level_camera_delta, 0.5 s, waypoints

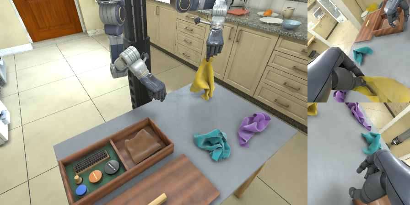R 0 527 652, 0 100 0, 92 0 -39, 22, tips 15 21 125, 16 73 125, 6 44 74, -10 40 66, -22 39 60. L 268 407 813, -5 98 -17, 27 18 95, 0, tips 14 -35 127, 17 -48 125, 7 -45 63, -10 -43 56, -22 -42 51. Base. Camera 654, -2 65 76, 100 3 0

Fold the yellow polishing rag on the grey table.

R500500500t500500499i500500500m500500500r500500499l500500500 L477456476494494501501t503472491i504518491m500500500r500500500l500500500 B500500500
